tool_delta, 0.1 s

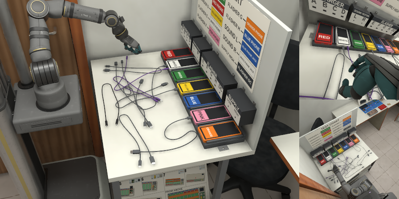R -98 842 1353, -8 94 33, 88 22 -41, 12, tips 14 22 90, 15 57 91, 5 36 62. Base. Camera 1760, -1 65 76, 100 1 0

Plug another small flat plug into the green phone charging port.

R503467525496498468501t500500500i500500500m500500500 B500500500
